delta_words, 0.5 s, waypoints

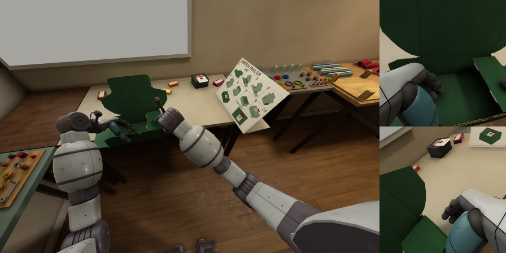R -169 543 512, -71 64 30, 61 35 71, 89, tips 25 6 154, 29 114 155, 6 116 154. L -345 579 433, 62 78 -9, 24 -29 -93, 84, tips 21 -2 153, 30 -109 155, 8 -102 153. Base. Head -10 50. Camera 619, 0 77 64, 100 0 0

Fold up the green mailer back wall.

R left 1 down 5 near 3 tipnear 2 cw 3 tipright 2 close 24t496504500i501492500m500490500 L right 4 down 12 near 2 tipnear 2 cw 1 tipright 1 close 2t501497500i500500500m497497502 B500500500
